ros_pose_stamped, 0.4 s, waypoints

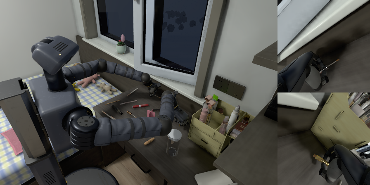R 666 -189 29, 0 1 -100, 44 -90 -1, 1, tips 18 34 106, 18 57 108, 6 45 63, -10 41 56, -22 41 52. L 715 161 28, -4 -1 -100, -94 -33 4, 2, tips 18 -34 106, 18 -57 108, 7 -44 63, -10 -42 57, -22 -41 51. Base. Camera -37 -742 880, 46 68 -57, 83 -56 0
right_pose: {position: {x: 0.6662, y: -0.1891, z: 0.0287}, orientation: {x: -0.975, y: -0.224, z: 0.001, w: 0.005}}
right_gripper: {position: 0.0014}
right_thumb: {thumb_x: 0.0177, thumb_y: 0.0342, thumb_z: 0.1059}
right_index: {index_x: 0.0185, index_y: 0.0567, index_z: 0.1078}
right_middle: {middle_x: 0.0063, middle_y: 0.0446, middle_z: 0.0630}
right_ring: {ring_x: -0.0102, ring_y: 0.0414, ring_z: 0.0564}
right_little: {little_x: -0.0217, little_y: 0.0413, little_z: 0.0516}
left_pose: {position: {x: 0.7154, y: 0.1606, z: 0.0278}, orientation: {x: 0.816, y: -0.578, z: -0.015, w: 0.015}}
left_gripper: {position: 0.0016}
left_thumb: {thumb_x: 0.0178, thumb_y: -0.0339, thumb_z: 0.1061}
left_index: {index_x: 0.0185, index_y: -0.0569, index_z: 0.1076}
left_middle: {middle_x: 0.0065, middle_y: -0.0442, middle_z: 0.0634}
left_ring: {ring_x: -0.0099, ring_y: -0.0415, ring_z: 0.0565}
left_little: {little_x: -0.0217, little_y: -0.0412, little_z: 0.0511}
base: {forward: 0.0000, left: 0.0000, turn_left: 0.000}

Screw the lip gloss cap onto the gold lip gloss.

right_pose: {position: {x: 0.6390, y: -0.1193, z: 0.0740}, orientation: {x: -0.886, y: -0.461, z: 0.016, w: 0.040}}
right_gripper: {position: 0.0000}
right_thumb: {thumb_x: 0.0185, thumb_y: 0.0399, thumb_z: 0.1031}
right_index: {index_x: 0.0200, index_y: 0.0498, index_z: 0.1044}
right_middle: {middle_x: 0.0063, middle_y: 0.0446, middle_z: 0.0628}
right_ring: {ring_x: -0.0101, ring_y: 0.0433, ring_z: 0.0556}
right_little: {little_x: -0.0215, little_y: 0.0418, little_z: 0.0512}
left_pose: {position: {x: 0.6390, y: 0.1513, z: 0.0736}, orientation: {x: 0.855, y: -0.461, z: -0.168, w: 0.172}}
left_gripper: {position: 0.0007}
left_thumb: {thumb_x: 0.0180, thumb_y: -0.0397, thumb_z: 0.1036}
left_index: {index_x: 0.0196, index_y: -0.0509, index_z: 0.1044}
left_middle: {middle_x: 0.0066, middle_y: -0.0446, middle_z: 0.0631}
left_ring: {ring_x: -0.0102, ring_y: -0.0427, ring_z: 0.0558}
left_little: {little_x: -0.0215, little_y: -0.0415, little_z: 0.0507}
